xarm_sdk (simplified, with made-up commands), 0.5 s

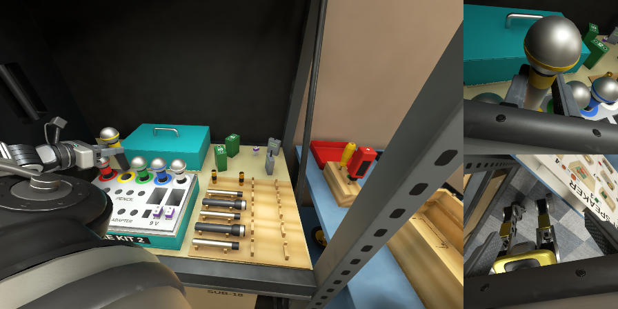R 281 -152 1167, 0 0 -100, 0 -100 0, 110. L 196 666 1025, 89 25 -38, 27 -96 1, 30. Base. Head 43 35. Camera 104 61 1345, 59 56 -58, 68 -73 0
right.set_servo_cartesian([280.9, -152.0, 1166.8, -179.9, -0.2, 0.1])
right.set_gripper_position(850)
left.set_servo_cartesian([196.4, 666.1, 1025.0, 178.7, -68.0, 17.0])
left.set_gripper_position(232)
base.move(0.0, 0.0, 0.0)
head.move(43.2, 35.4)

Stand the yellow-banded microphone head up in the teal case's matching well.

right.set_servo_cartesian([280.9, -152.3, 1166.5, -179.9, -0.2, 0.1])
left.set_servo_cartesian([187.4, 658.1, 1009.2, 180.4, -66.2, 15.3])
left.set_gripper_position(155)
base.move(-0.3, 0.0, 0.0)
